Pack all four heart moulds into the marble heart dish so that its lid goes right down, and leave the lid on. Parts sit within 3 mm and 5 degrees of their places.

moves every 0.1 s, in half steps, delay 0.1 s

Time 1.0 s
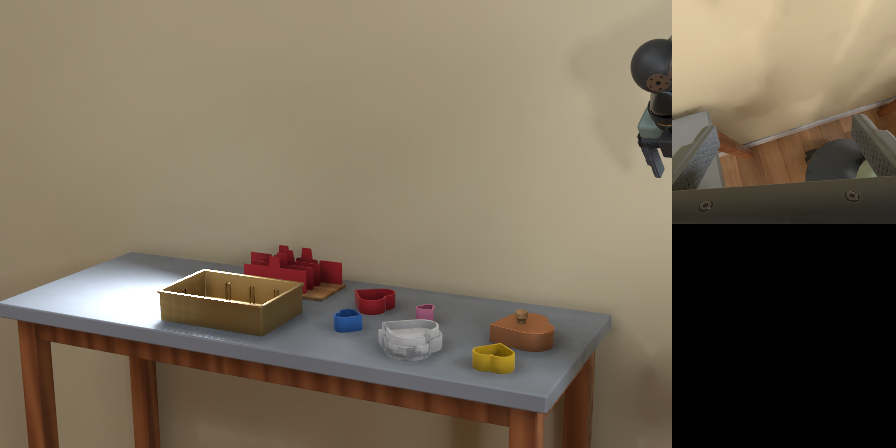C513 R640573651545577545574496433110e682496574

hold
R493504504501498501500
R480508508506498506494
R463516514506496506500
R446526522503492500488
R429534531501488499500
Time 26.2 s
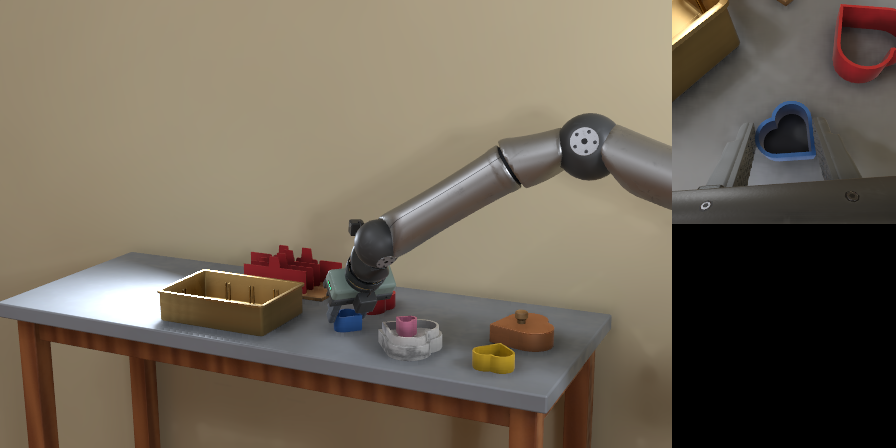C513 R503642694478573564595500532046e593558634

R500450500499496499500e517474509
R500434500500490500500
R501438501501482501500
R497452500504474501500
R497464503507470504500
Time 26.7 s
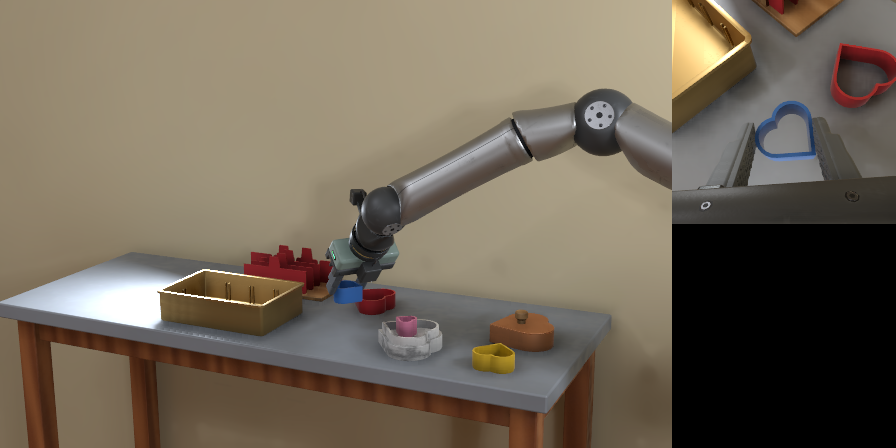C513 R502628694471573562591500542046e598549636

R499474501510468507500
R500480503511468509500
R499484501511468509500
R499488499507466507500
R499492499506466506500e527484516
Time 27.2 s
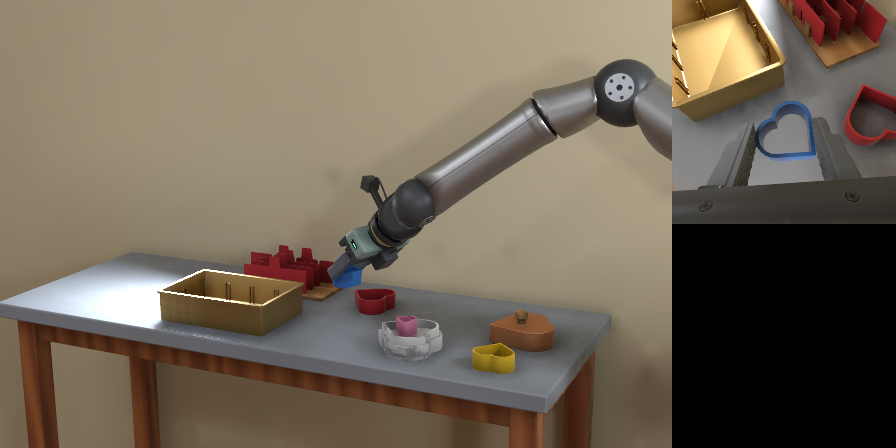C513 R502621694446564555571500570046e607538637

R499496499504466504500
R500498497503466503500
R501498496500464503500
R503500497499464501500
R503500497499466499500
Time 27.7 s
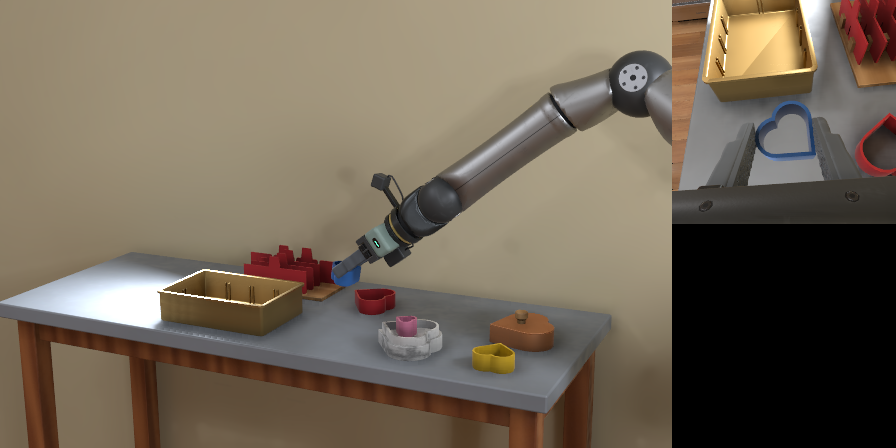C513 R502620693430561538547500588046e613536642

R501500496499466499500
R501502496499466499500
R504506499499466496500
R504508496500466494500
R504510493499466493500
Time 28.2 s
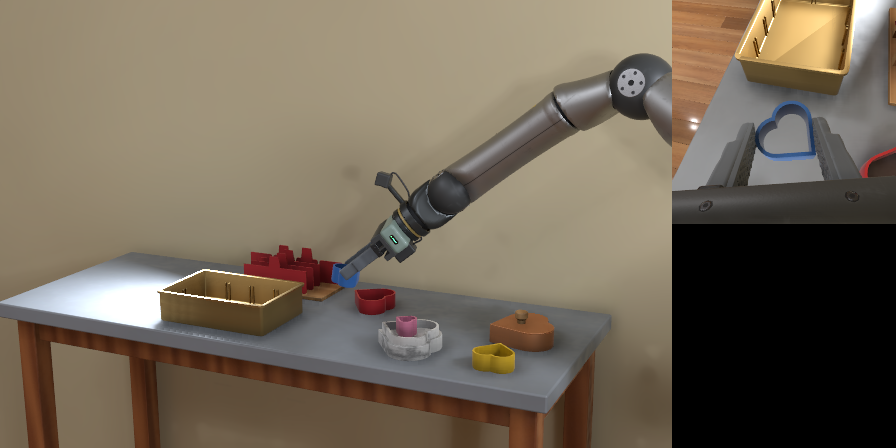C513 R503621692423563513516500599046e614537644

R506514494499466490500
R506518497500466489500
R507526499502468487500
R509532497502470487500
R507542496501474490500
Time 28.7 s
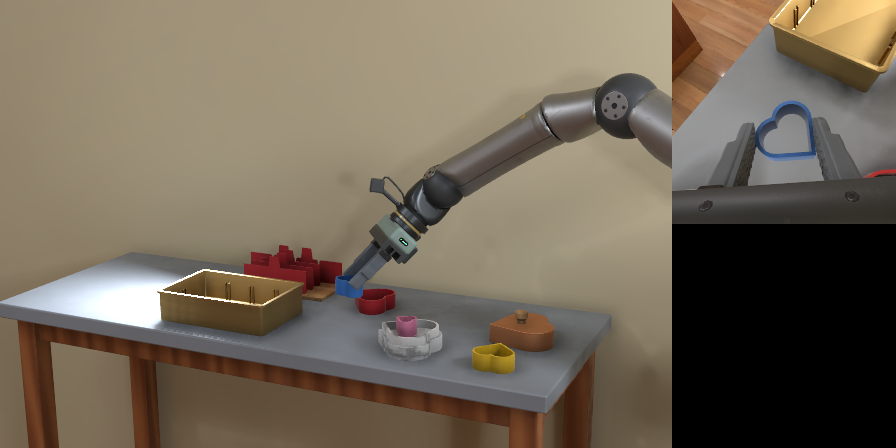C513 R505628691431572487481500598046e609547647

R504552499501478493500
R503546500500486497500
R501530499
R500514500
hold
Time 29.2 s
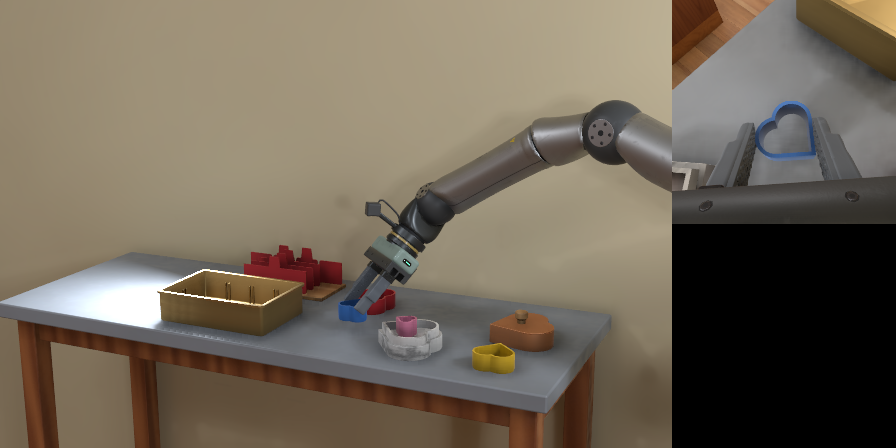C513 R506637691435574480470500596046e606556650

R500500500
hold
hold
R500506500
R500514500
R500518500
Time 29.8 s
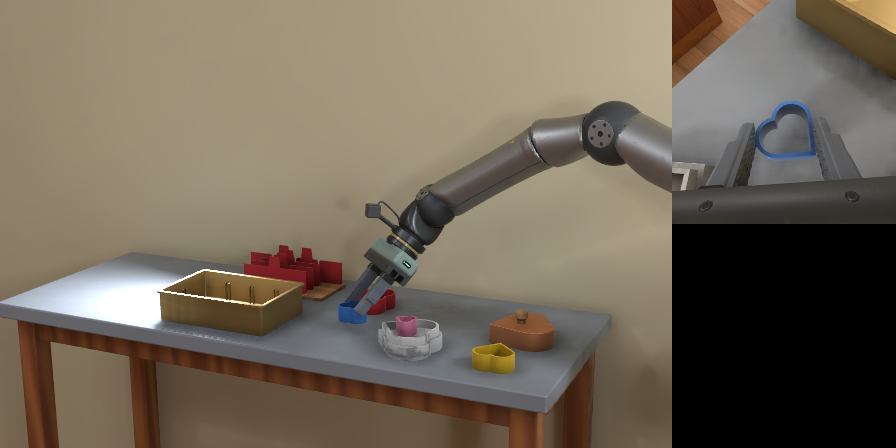C513 R506638691435574480471500596046e606556650

R500518500
R500516500
R500512500
hold
hold
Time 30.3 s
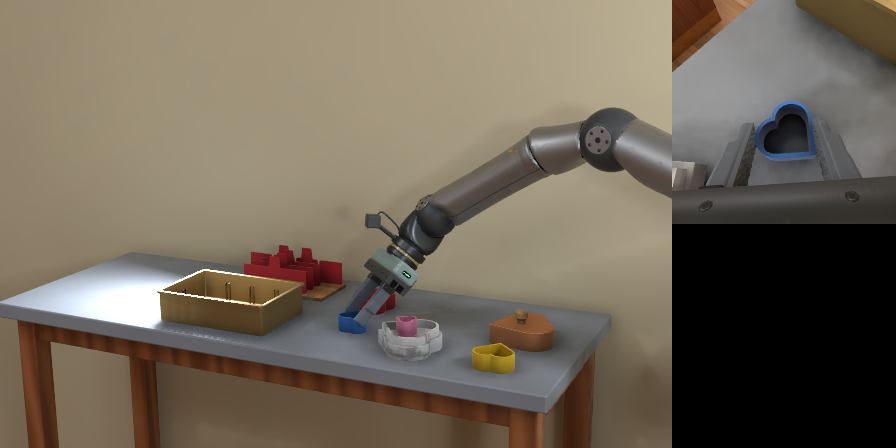C513 R506642691435573480471500596046e606559651

R501502499501500499514
hold
R500500500
hold
R501492501
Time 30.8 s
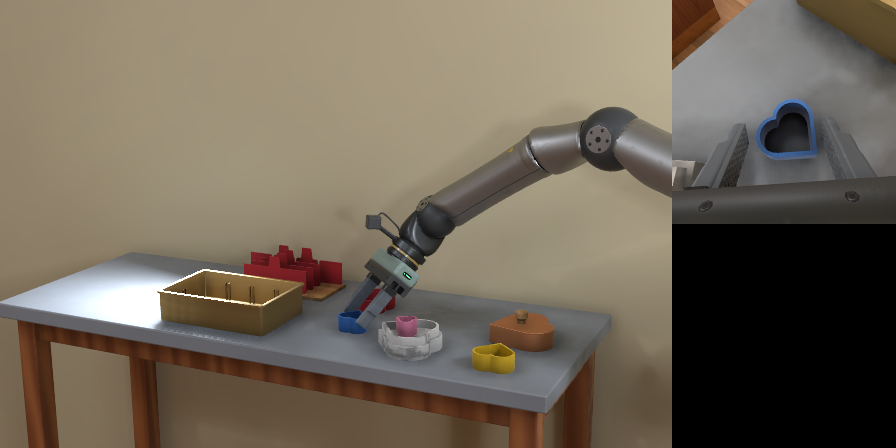C513 R506643691435574481471499596060e606558650

R501480501
R506462503500502500500
R510444501500504500500
R508438500499512501500
R503450500499524504500
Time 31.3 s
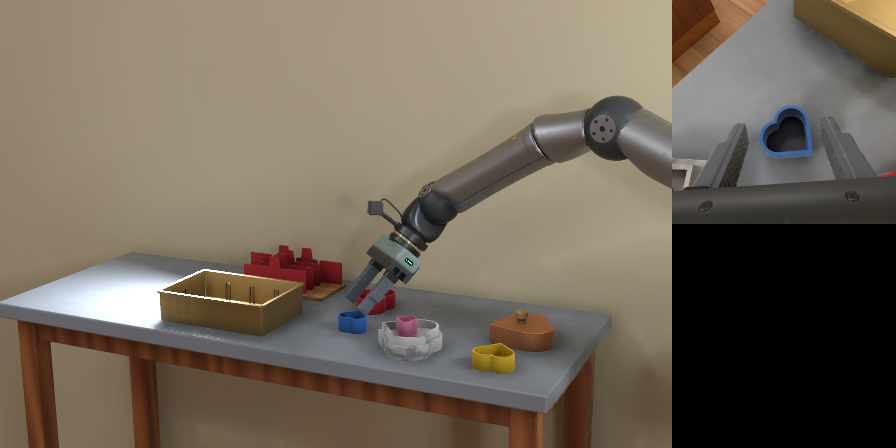C513 R507634691435574482472499596060e607552649

R499466499499530507500
R499478496499534507500
R497486497499536507500
R496490496501536507500
R497494497501536507500e511476489
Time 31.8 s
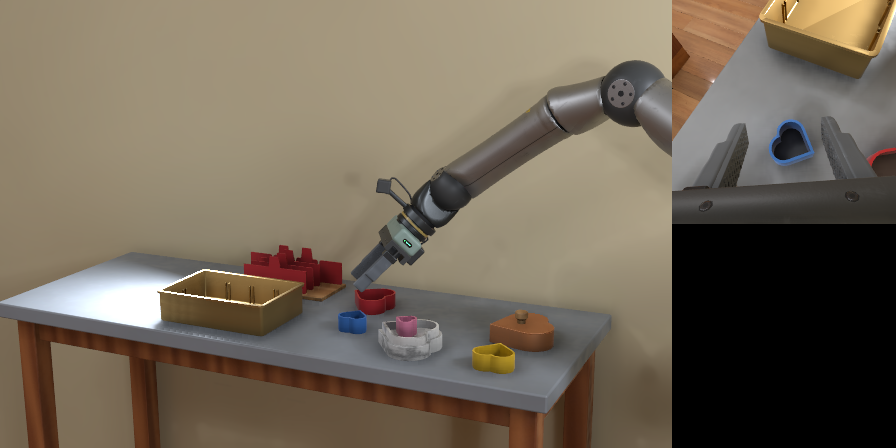C513 R507625691428569500501500600060e611539643

R496498496501536504500
R496498499501536504500
R496498496501536504500
R500500497501536501500
R499500496501536501500
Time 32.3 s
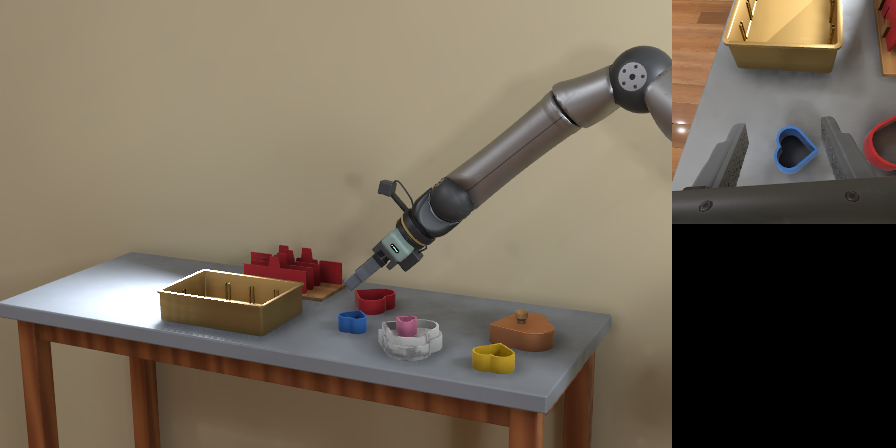C513 R506624690429566526535500594060e613534640

R497500494501536501500
R500500497501538501500
R499500493500538500500e468498459
R501500496500536500500
R500502497500536500503
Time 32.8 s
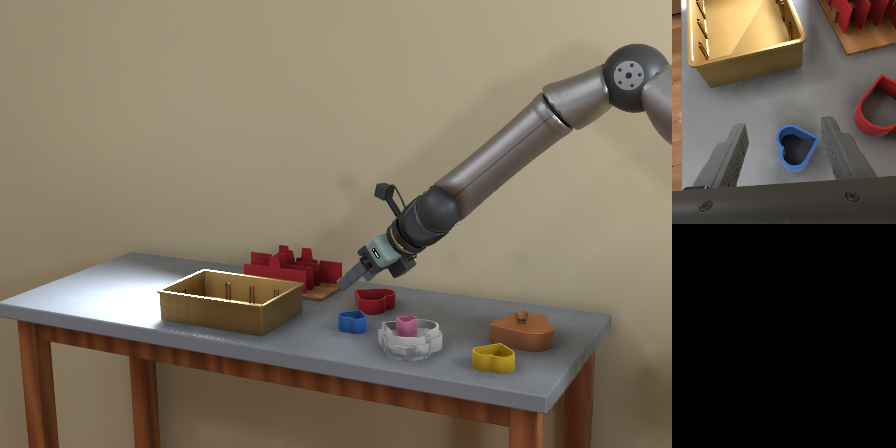C513 R506624688443565550566500575060e607533631

R500506497497536497500
R500506494496536496500
R503506494496536496500
R501510496494536497500
R500516497494532497500
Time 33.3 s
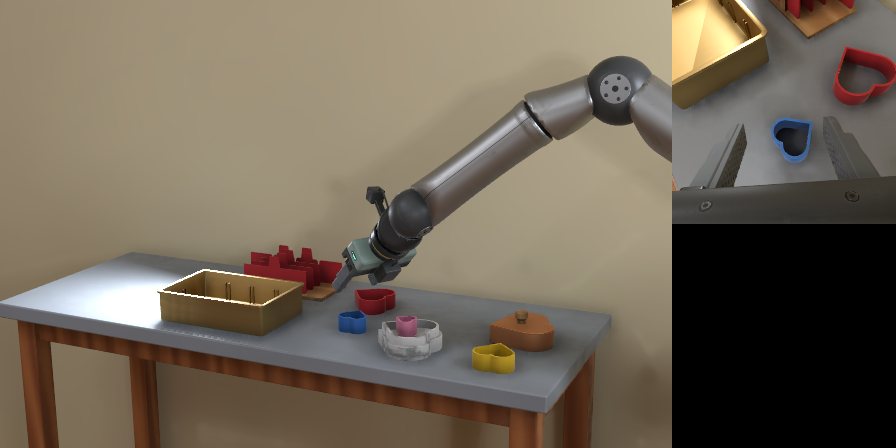C513 R506626687465568564588500548063e600538627

R500518500494526497500
R499520504499516499500
R499514504500508500500
R500506503
hold
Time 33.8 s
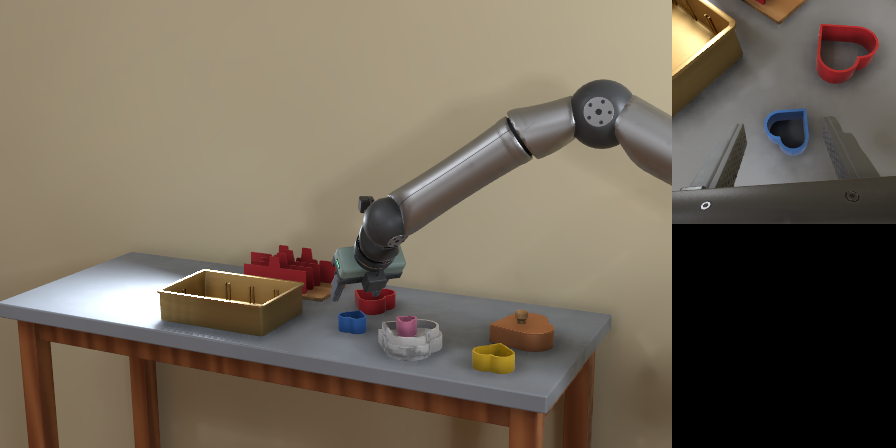C513 R506630687480571568596500529063e595545626

hold
hold
R499508504
R497518508
R494530514
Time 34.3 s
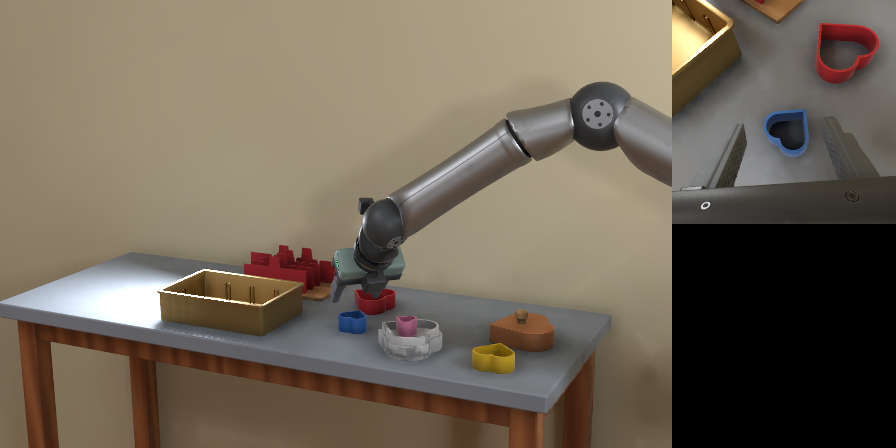C513 R506632688480571568596500529063e594546626

R494536517
R494538517
R496530516
R496522513
R497518508
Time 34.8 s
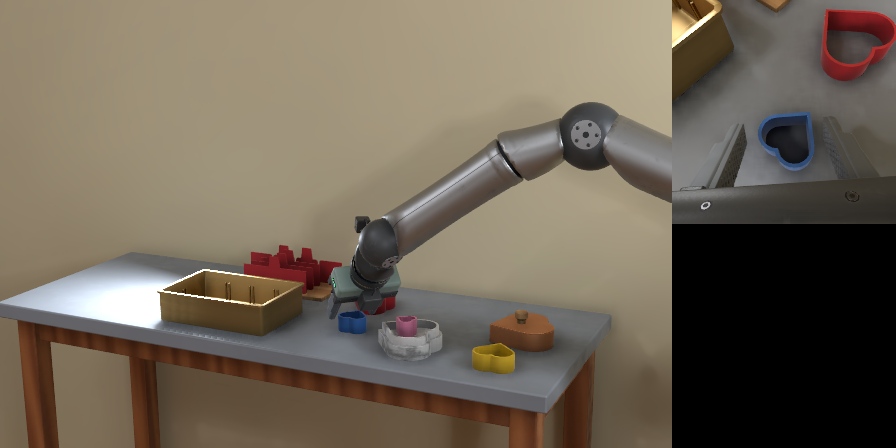C513 R505641693480571568596500529063e592554629

R499510504
hold
hold
R500500500500500500480
hold
hold
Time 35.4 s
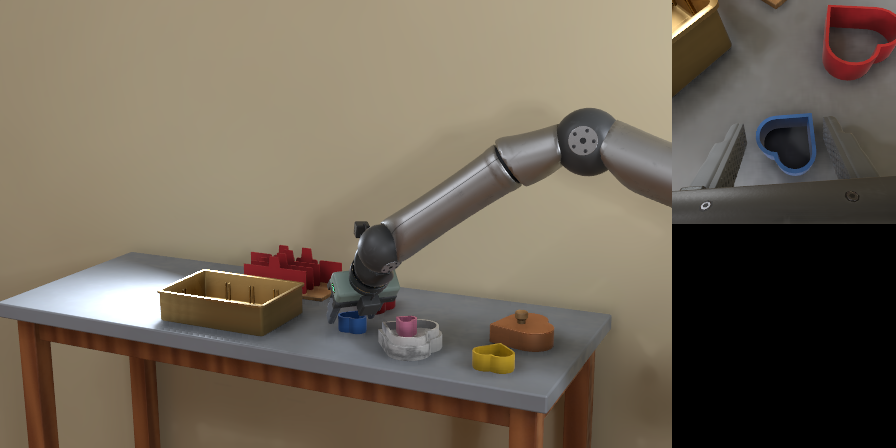C513 R505642693479571568596500529048e591556629

hold
R500494500
R500480500
R501458499500498500500
R503434497500494500500
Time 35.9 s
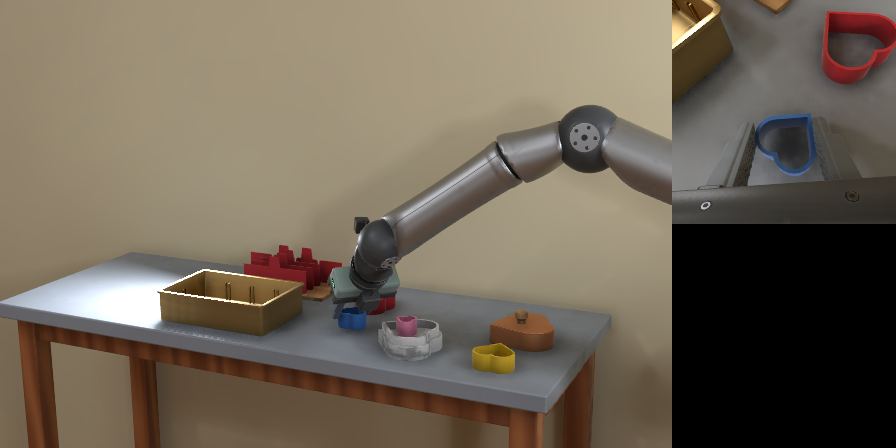C513 R505639693479571568596500529046e591555629

R506428492500486500500
R510440485500476500500e542436506
R514456480500468500500
R516470479500464500500
R514482477500464500500
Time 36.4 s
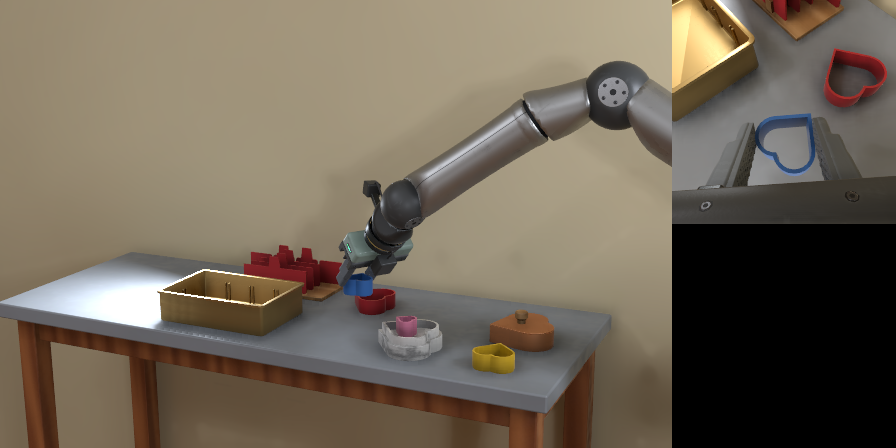C513 R507623689463570561585500552046e603536630

R516490479501464501500
R517494478501464501500
R519498476500464500500
R517500475499464499500
R516500476500464500500
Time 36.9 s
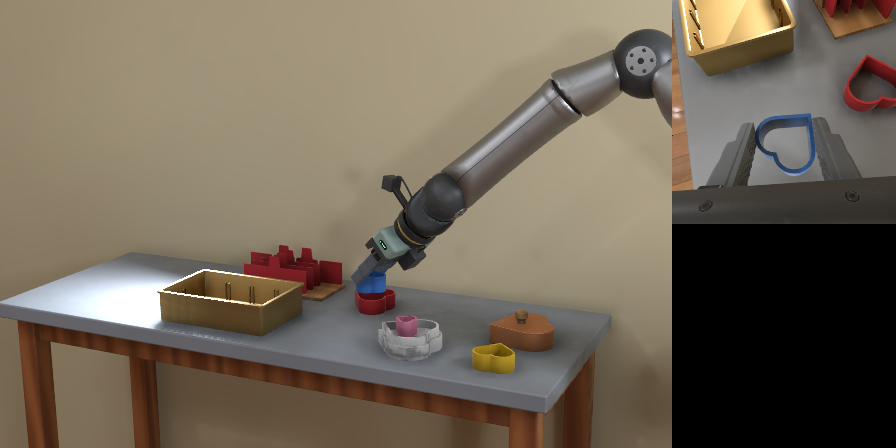C513 R512621682444570545562500578046e613526630

R516500476500464500500
R520502475499464499500
R520500475497464500500
R520502475499464501500
R519504473500464500500
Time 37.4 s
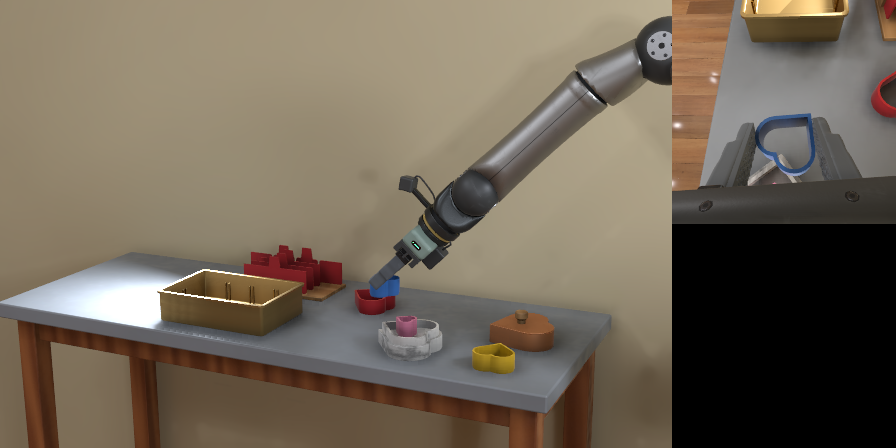C513 R517621676433570525535500594046e620523635

R519502476499464499500
R519502473499464499500
R523506475499464499500
R521510476499466499500e518508521
R519514476499468499500e513510521
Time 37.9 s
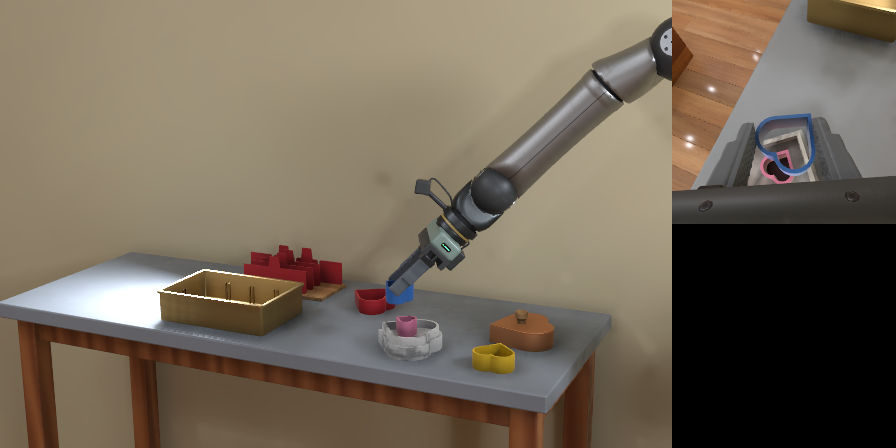C513 R522622669429570501501500600046e628523641

R517518483500474500500
R509518489500482500500
R503516494
R501508499500498500500
hold
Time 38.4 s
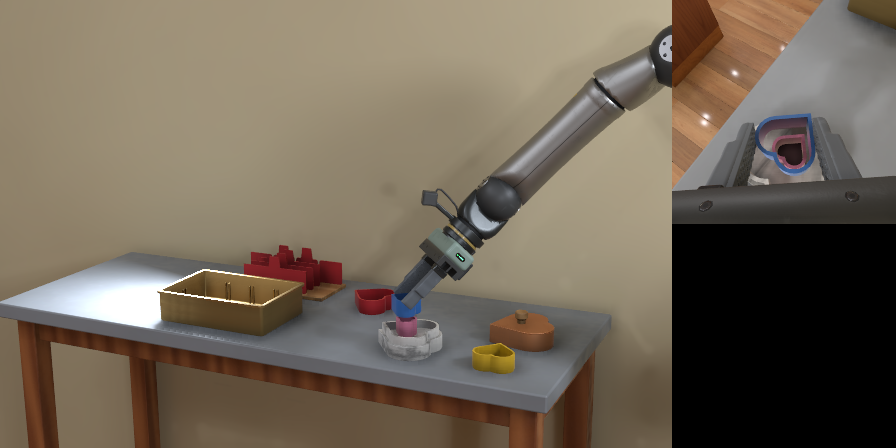C513 R525626665430571489484500599046e630526646

hold
hold
R500506500
R503512500500498500500
R503518500
R500522500
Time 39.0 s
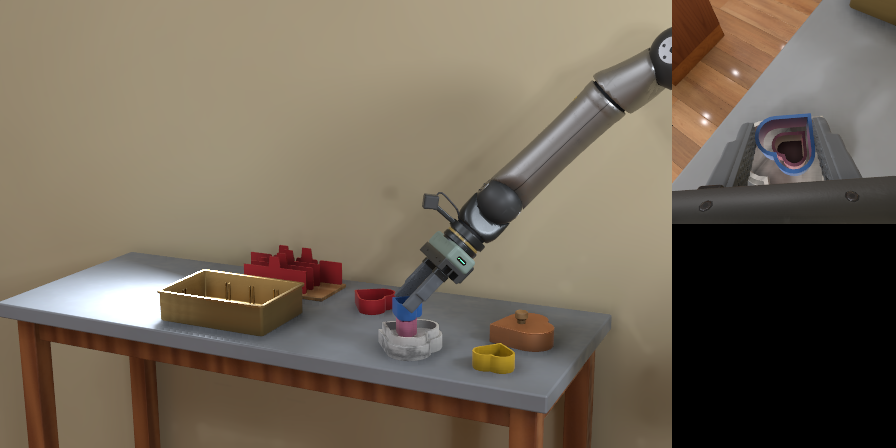C513 R526628666430571488483500599046e630527647

R499524499
R500522500
R500520500
R500520500
R500516500
